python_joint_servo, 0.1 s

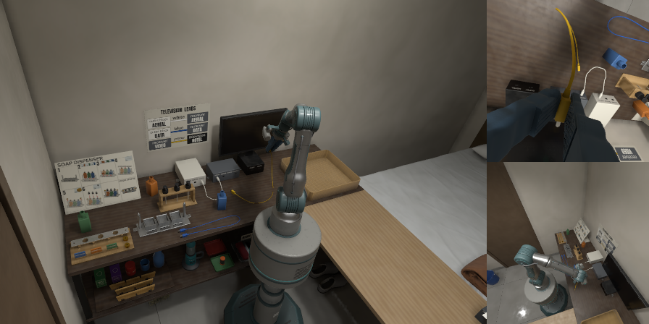R joints 34 3 121 24 48 -40, 435 -178 399, 31 17 -94, 13 97 22, 11. Torso joints 263. Base. Camera -753 919 1454, 64 -50 -59, -55 -83 10
arm.servo_j([0.591, 0.059, 2.113, 0.427, 0.845, -0.690])
arm.gripper.move(0.011)
torso.move(0.263)
base.move(0.000, 0.000, 0.000)

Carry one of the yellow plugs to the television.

arm.servo_j([0.600, 0.266, 1.997, 0.389, 0.827, -0.700])
arm.gripper.move(0.000)
